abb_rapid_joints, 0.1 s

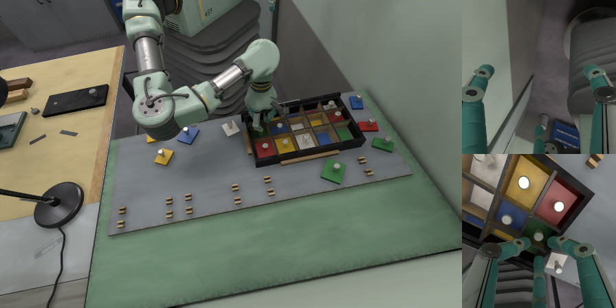R joints 74 41 -80 121 -140 117 -13, 412 -171 111, -1 0 -100, -62 -78 0, 31, tips 0 -23 146, 20 12 147, -20 12 147. L joints 158 12 -131 131 -60 85 -41, 264 158 353, -12 39 -91, 4 -92 -39, 142, tips 0 82 147, 71 -41 147, -71 -41 147. Torso joints 383. Base. Camera 690 -552 679, -41 33 -85, 75 65 -11
T_ROB_R: MoveAbsJ [73.6,41.2,-80.1,120.9,-140.5,117.4,-12.7], vmax, fine, tool0;
T_ROB_R: g_MoveTo 30.6;
T_ROB_R: Set_thumb [0.0,-23.4,146.5];
T_ROB_R: Set_index [20.3,11.6,146.8];
T_ROB_R: Set_middle [-19.9,11.8,146.7];
T_ROB_L: MoveAbsJ [158.5,12.2,-130.7,131.2,-59.7,85.3,-40.6], vmax, fine, tool0;
T_ROB_L: g_MoveTo 142.1;
T_ROB_L: Set_thumb [0.0,82.0,146.6];
T_ROB_L: Set_index [71.1,-41.0,146.5];
T_ROB_L: Set_middle [-71.1,-41.0,146.5];
Set_torso [383.5];
Set_base [0.0,0.0,0.0];

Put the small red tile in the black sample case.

T_ROB_R: MoveAbsJ [73.6,40.8,-80.3,120.6,-140.5,117.5,-12.7], vmax, fine, tool0;
T_ROB_R: Set_thumb [0.0,-23.8,146.5];
T_ROB_R: Set_index [20.1,12.1,146.8];
T_ROB_R: Set_middle [-19.3,11.4,146.6];
T_ROB_L: MoveAbsJ [158.4,12.5,-131.0,131.2,-60.0,85.3,-40.8], vmax, fine, tool0;
Set_base [2.3,3.9,0.6];
